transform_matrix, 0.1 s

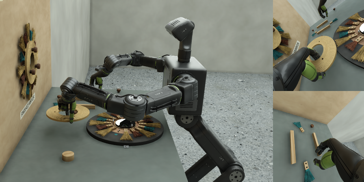R 473 -286 931, 0 0 -100, 76 -65 0, 20, tips 14 29 124, 23 64 125, 6 64 125, -10 40 66, -21 39 59. L 570 177 947, 1 -7 -100, -26 96 -7, 50, tips 16 -14 124, 23 -79 125, 6 -79 125, -10 -43 56, -22 -42 51. Base. Camera 382 1677 1580, -7 -95 -31, -100 6 6
right matrix: 0.652 0.759 0.004 0.473 0.759 -0.652 0.003 -0.286 0.005 0.001 -1.000 0.931; gripper: 0.020; thumb: 0.014 0.029 0.124; index: 0.023 0.064 0.125; middle: 0.006 0.064 0.125; ring: -0.010 0.040 0.066; little: -0.021 0.039 0.059
left matrix: -0.966 -0.259 0.009 0.570 -0.259 0.964 -0.065 0.177 0.008 -0.065 -0.998 0.947; gripper: 0.050; thumb: 0.016 -0.014 0.124; index: 0.023 -0.079 0.125; middle: 0.006 -0.079 0.125; ring: -0.010 -0.043 0.056; little: -0.022 -0.042 0.051
base: 0.000 0.000 0.000

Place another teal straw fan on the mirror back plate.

right matrix: 0.845 0.535 -0.005 0.463 0.535 -0.845 0.002 -0.276 -0.003 -0.005 -1.000 0.930; thumb: 0.015 0.030 0.124; ring: -0.010 0.040 0.065
left matrix: -0.966 -0.260 0.010 0.570 -0.260 0.963 -0.068 0.178 0.008 -0.068 -0.998 0.948; gripper: 0.035; thumb: 0.017 -0.044 0.117; index: 0.023 -0.064 0.123; middle: 0.005 -0.063 0.121; ring: -0.010 -0.043 0.055; little: -0.022 -0.042 0.050
